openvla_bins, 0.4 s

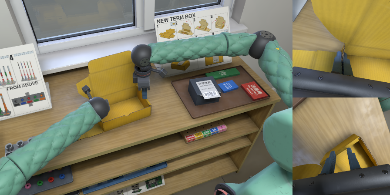R -7 -19 1148, 4 68 73, 2 73 -68, 30. L -232 44 1152, -24 1 97, 94 -24 24, 2. Base. Camera 901, 1 -70 -72

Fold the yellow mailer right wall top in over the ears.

128 136 137 126 99 96 70 128 128 128 128 128 128 0 128 128 128
